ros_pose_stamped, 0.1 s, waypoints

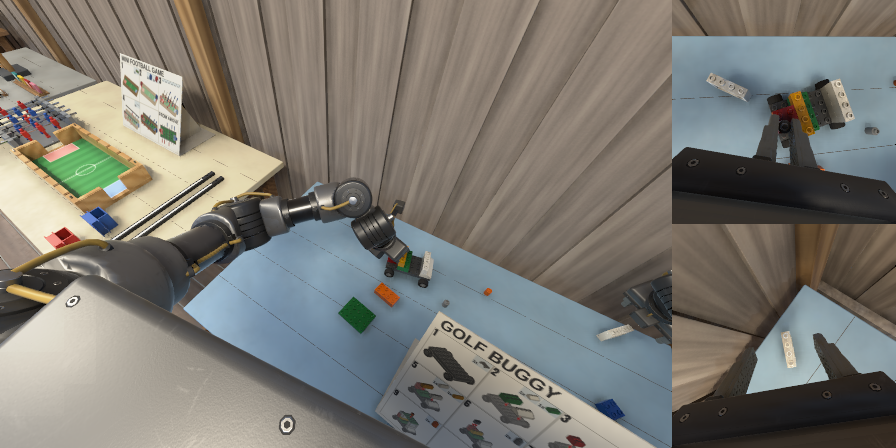R 598 -519 109, 31 -39 -87, -79 -61 0, 74. L 568 55 92, 45 -22 -86, -44 -90 0, 15. Base. Camera 120 31 717, 58 25 -78, 40 -92 0
right_pose: {position: {x: 0.5979, y: -0.5187, z: 0.1091}, orientation: {x: 0.867, y: -0.426, z: 0.232, w: 0.113}}
right_gripper: {position: 0.0739}
left_pose: {position: {x: 0.5682, y: 0.0555, z: 0.0920}, orientation: {x: 0.940, y: -0.220, z: 0.254, w: 0.057}}
left_gripper: {position: 0.0146}
base: {forward: 0.0000, left: 0.0000, turn_left: 0.000}

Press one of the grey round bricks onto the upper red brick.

right_pose: {position: {x: 0.5981, y: -0.5185, z: 0.1097}, orientation: {x: 0.867, y: -0.426, z: 0.231, w: 0.113}}
left_pose: {position: {x: 0.5674, y: 0.0550, z: 0.0894}, orientation: {x: 0.940, y: -0.217, z: 0.256, w: 0.059}}
left_gripper: {position: 0.0000}
